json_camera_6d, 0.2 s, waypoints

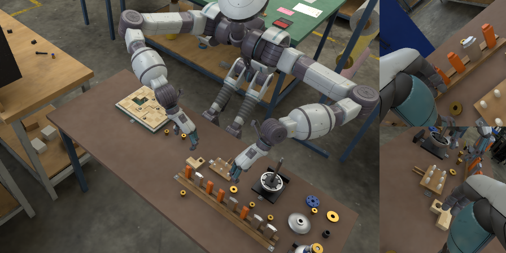R -22 61 1501, -6 66 75, 71 55 -43, 95, tips 21 0 154, 30 115 155, 6 116 154. L 224 206 1366, -6 67 74, 76 -44 47, 49, tips 21 -23 153, 30 -92 155, 5 -92 155. Base. Camera 1243, 6 -68 -73
{"right": {"position": [-0.022, 0.061, 1.501], "rotation": [0.697, -0.508, 0.506, 0.714, 0.554, -0.428], "gripper": 0.095, "thumb": [0.021, 0.000, 0.154], "index": [0.030, 0.115, 0.155], "middle": [0.006, 0.116, 0.154]}, "left": {"position": [0.224, 0.206, 1.366], "rotation": [-0.643, -0.591, 0.487, 0.763, -0.445, 0.469], "gripper": 0.049, "thumb": [0.021, -0.023, 0.153], "index": [0.030, -0.092, 0.155], "middle": [0.005, -0.092, 0.155]}, "base": [0.000, 0.000, 0.000]}

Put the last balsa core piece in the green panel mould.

{"right": {"position": [0.010, 0.107, 1.480], "rotation": [0.709, -0.490, 0.507, 0.703, 0.552, -0.448], "gripper": 0.095, "thumb": [0.022, 0.000, 0.154], "index": [0.030, 0.115, 0.155], "middle": [0.005, 0.116, 0.154]}, "left": {"position": [0.224, 0.205, 1.365], "rotation": [-0.644, -0.589, 0.488, 0.762, -0.444, 0.471], "gripper": 0.049, "thumb": [0.021, -0.023, 0.153], "index": [0.030, -0.092, 0.155], "middle": [0.005, -0.092, 0.155]}, "base": [0.000, 0.000, 0.000]}
